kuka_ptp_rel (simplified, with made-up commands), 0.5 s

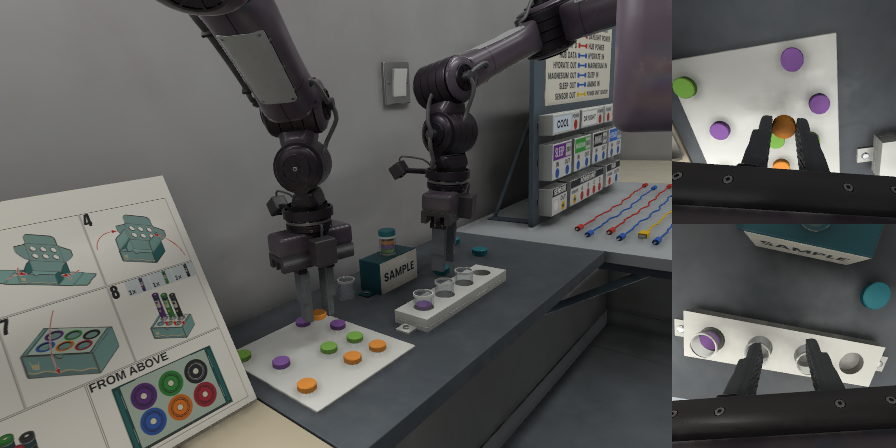R joints 86 21 -107 104 -71 -12 156, 412 -37 71, 8 2 -100, 28 -96 0, 43. L joints 92 39 -117 97 -64 -2 133, 472 197 51, 0 0 -100, -23 -97 0, 23. Torso joints 783. Base. Camera -10 601 324, 71 -67 -23, -70 -71 -9

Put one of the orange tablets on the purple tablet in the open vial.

R: PTP_REL {A1 0.86, A2 8.01, A3 -3.26, A4 -9.82, A5 3.37, A6 7.06, A7 -17.02}
L: PTP_REL {A1 -0.08, A2 -9.77, A3 3.64, A4 8.21, A5 -3.68, A6 -2.64, A7 17.54}
L: GRIP(19.8)
